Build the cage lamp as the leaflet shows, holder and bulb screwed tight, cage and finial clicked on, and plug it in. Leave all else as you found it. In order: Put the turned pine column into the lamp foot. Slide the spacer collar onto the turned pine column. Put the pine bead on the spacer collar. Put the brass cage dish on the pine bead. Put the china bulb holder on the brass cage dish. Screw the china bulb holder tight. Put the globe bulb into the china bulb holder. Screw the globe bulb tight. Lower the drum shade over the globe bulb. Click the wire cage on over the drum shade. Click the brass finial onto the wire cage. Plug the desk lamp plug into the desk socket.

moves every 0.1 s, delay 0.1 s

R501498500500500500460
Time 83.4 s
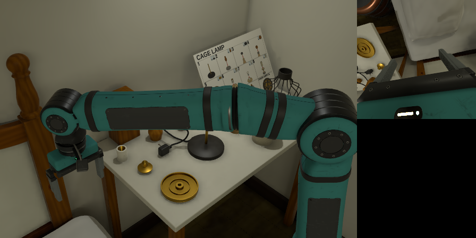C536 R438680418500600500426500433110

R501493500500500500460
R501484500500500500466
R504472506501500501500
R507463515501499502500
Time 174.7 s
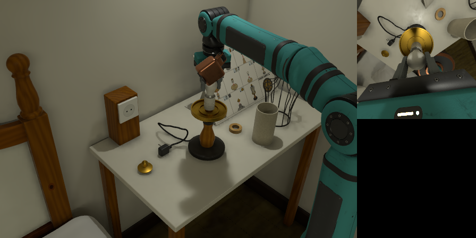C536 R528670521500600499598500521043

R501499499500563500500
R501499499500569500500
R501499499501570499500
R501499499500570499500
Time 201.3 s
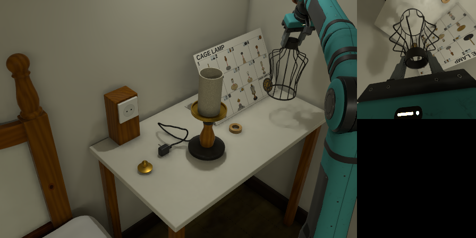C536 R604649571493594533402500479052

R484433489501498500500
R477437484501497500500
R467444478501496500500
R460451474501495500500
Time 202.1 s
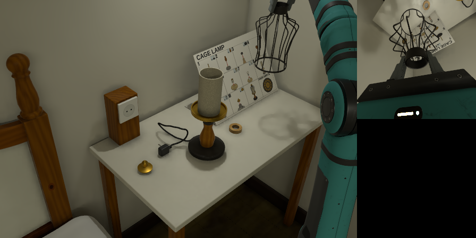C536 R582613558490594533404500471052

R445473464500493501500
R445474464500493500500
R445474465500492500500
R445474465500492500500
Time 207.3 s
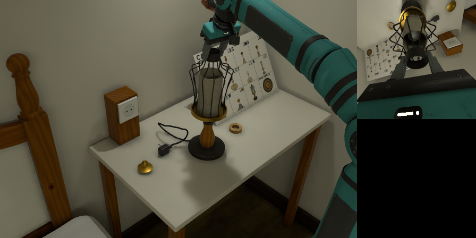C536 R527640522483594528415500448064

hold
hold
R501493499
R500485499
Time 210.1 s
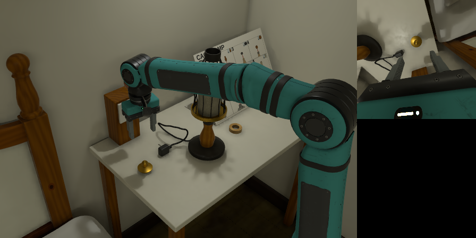C536 R471701492500600500415500447068

R501555499
R501542500
R501526499
R501512499
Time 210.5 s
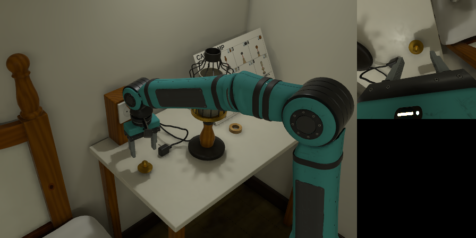C536 R471718492500600500415500447068

hold
R501500500
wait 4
R502499500
hold
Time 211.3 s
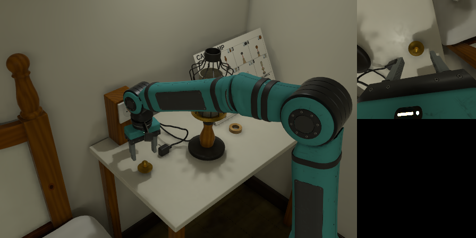C536 R471719492500600500415500447068

hold
hold
R501506499500500500476
R501513499
R501522499
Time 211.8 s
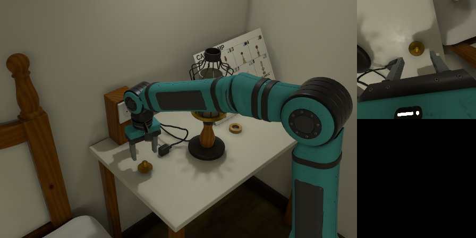C536 R472720492500600500415500447051

R501526500
R501525500
R501521500
R501512499
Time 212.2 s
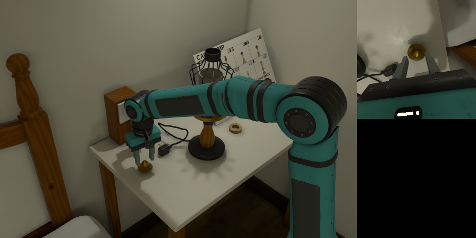C536 R472729492500600500415500447044

hold
hold
hold
R501499500500500500460
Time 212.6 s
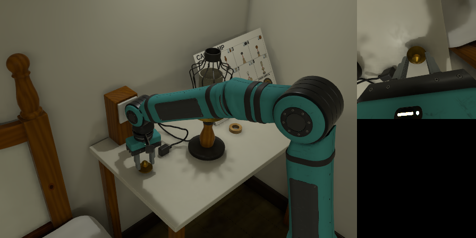C536 R472731492500600500415500447044

R501499500500500500460
R500499500500500500464
hold
R500497499
R501489499
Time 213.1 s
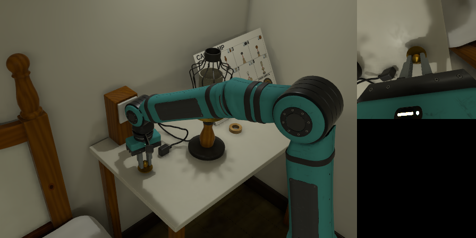C536 R471731492500600500415500447020

R501478499
R501460500
R501445500
R501434500
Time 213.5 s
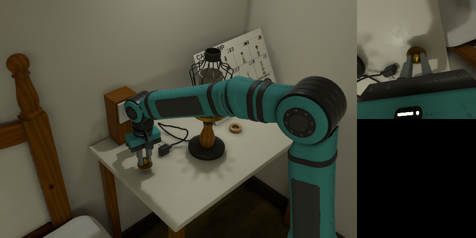C536 R471723492500600500415500447020

R501430500
R500428500
R500428500
R500427500
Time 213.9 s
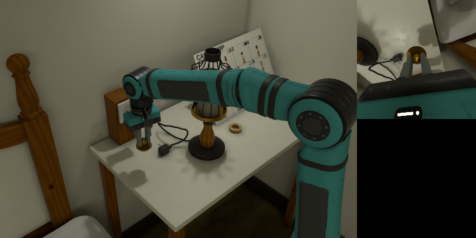C536 R471700492500600500415500447020

R501427500
R503427500
R505428502
R511430505
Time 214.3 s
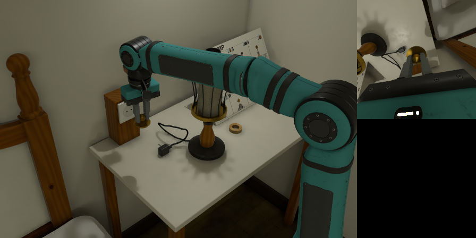C536 R472675492500600500415500447020

R518432508
R527436513
R535440517
R543447522
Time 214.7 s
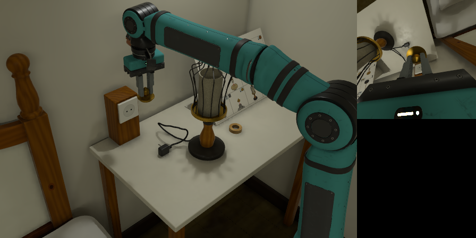C536 R476655495500600500415500447020

R548453524
R552458526
R555461527
R556463528
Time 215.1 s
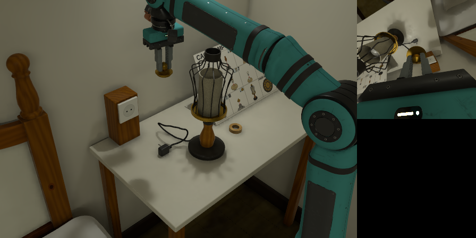C536 R494637504500600499415499447020

R557463528
R556464529
R555467528
R552480527
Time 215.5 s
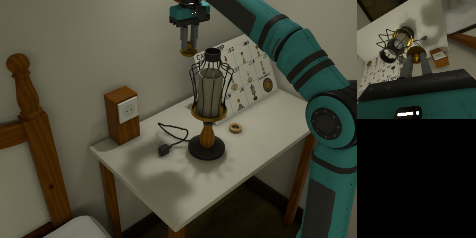C536 R510626512499600499415499447020

R547496523
R532512516
R517519507
R505516502
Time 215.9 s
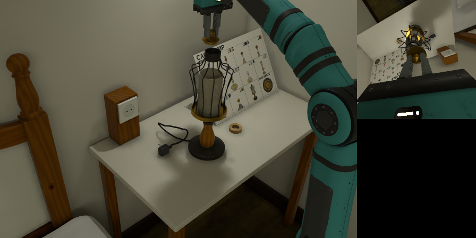C536 R526622521500600499415499447020

R501508499
hold
hold
hold
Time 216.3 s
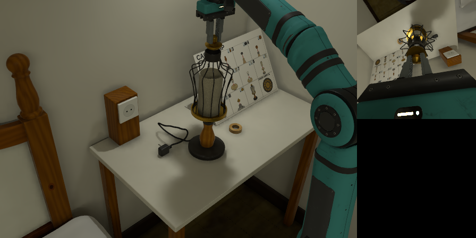C536 R528627522500600500415500447020

hold
hold
R500499498
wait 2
R500503498
R500508497
R500512497
R500512498
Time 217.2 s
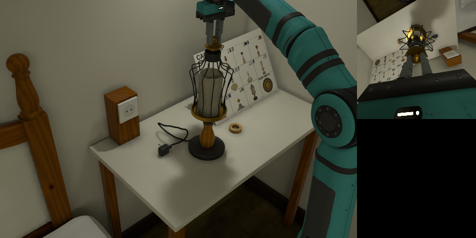C536 R528628521500600500415500447020

R500512499
R500510499
R500507498
hold
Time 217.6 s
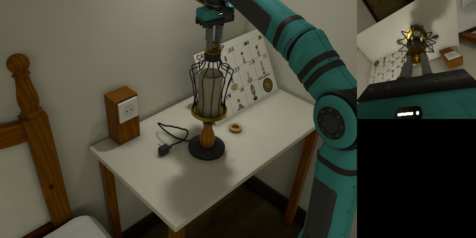C536 R528632521500600500415500447020

R500504499
R500502499
hold
hold
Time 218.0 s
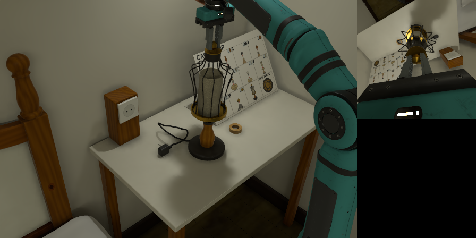C536 R528632521500600500415500447020

hold
R500502498500500500537
hold
hold
hold
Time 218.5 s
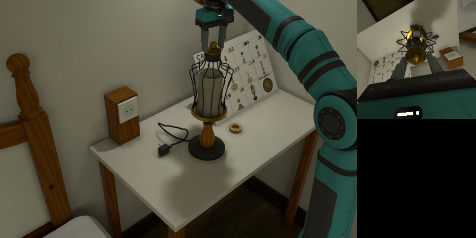C536 R527633521500600500415500447058

R501493499
R500485499
R494475497502500501500
R483468493504499503500
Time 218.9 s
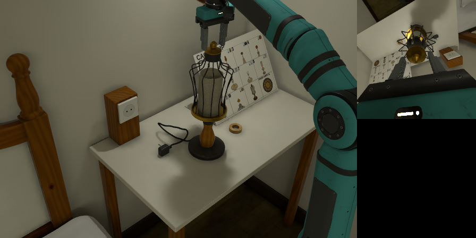C536 R527629521500600500415500447057

R468473487509497506500
R452489482513495509500
R442506478516494511500
R437516476517494513500
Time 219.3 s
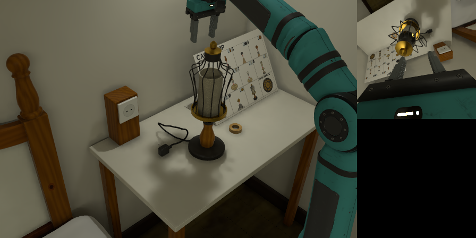C536 R516623517493599510417500444057

R438523477516493513500
R442531478516494513500
R450542482514494512500
R461552486512495510500
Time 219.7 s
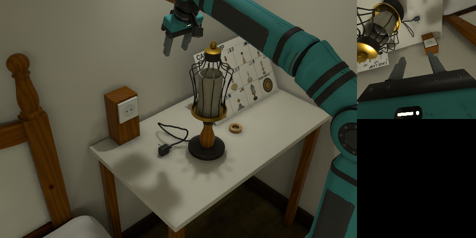C536 R493634509477593530422500438057

R474560491509496508500
R485566495506498506500
R493569498504498504500
R497570499503499503500
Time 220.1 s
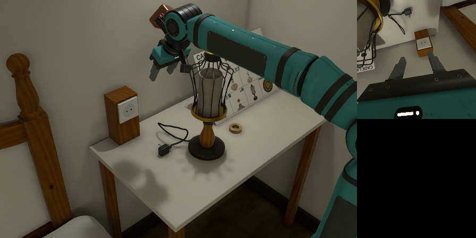C536 R486655507469588536424500435057

R499570500502499503500
R499569500502499503500
R500568501502499503500
R500568501503499502500
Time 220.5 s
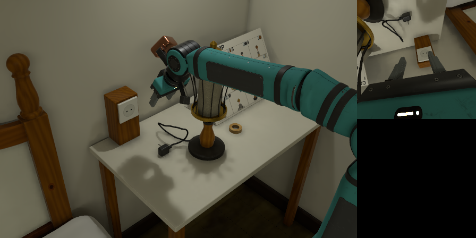C536 R485679508466586538425499434057

R502568503
R503568505502499501500
R505567507
R507564508501499501500
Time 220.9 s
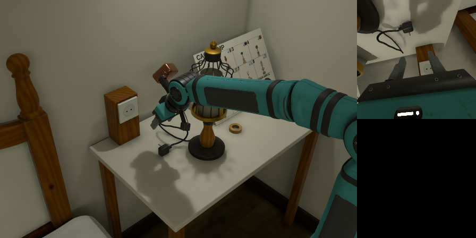C536 R486702509464584540426500433057

R508554508
R507541507
R505525504
R503512502
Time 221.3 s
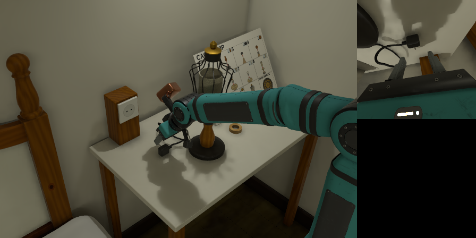C536 R488718512463584540426500433057

hold
R501499500
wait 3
R500504499
R500510499
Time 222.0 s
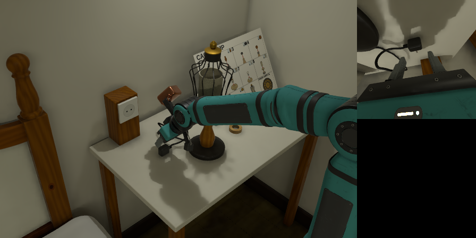C536 R488720512463584540426500433057

R501518499
R501522499
R501521499
R501518499
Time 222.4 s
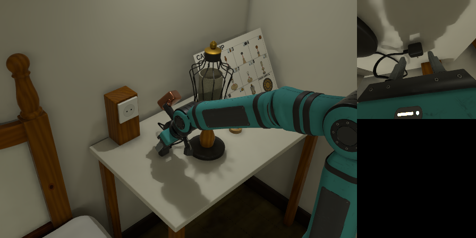C536 R488726512463584540426500433057

R500510499
hold
hold
hold
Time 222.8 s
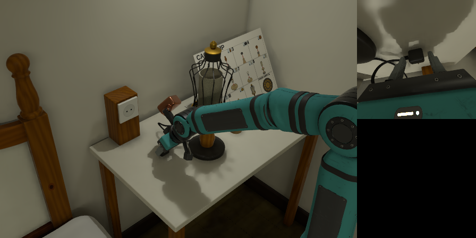C536 R488730512463584540426500433057

R501499499500500500460
R501499499500500500460
R501499499500500500460
R501499500500500500490
R500497500501500500490
